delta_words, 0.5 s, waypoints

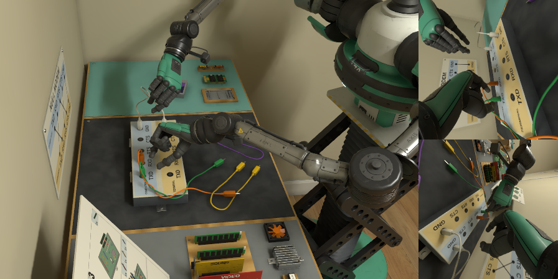R -108 668 973, -61 77 -21, 33 0 -94, 15, tips 16 26 124, 15 68 126, 7 43 74, -10 40 66, -21 39 59. L -82 726 815, -59 74 -32, 55 8 -83, 14, tips 13 -27 124, 15 -68 125, 7 -43 69, -10 -41 61, -22 -40 55. Base. Camera 1629, 4 63 78, 100 -7 0

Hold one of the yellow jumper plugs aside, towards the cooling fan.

R right 1 near 1 open 1t500500500i500500500m500500500r500500500l501500500 L right 83 up 3 away 8 tipaway 23 ccw 6 tipright 26 open 1t502502501i500500500m500500504r500500504l500500503 B500500500
